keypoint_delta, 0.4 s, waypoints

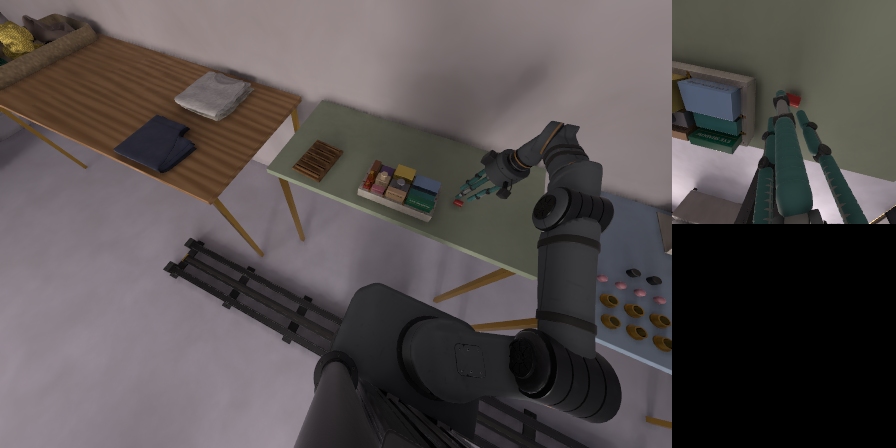R 477 684 481, -22 97 13, 89 14 44, 41. Base. Camera 755, 0 89 46, 100 0 0

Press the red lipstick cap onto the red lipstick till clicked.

R475491515567517447531500492
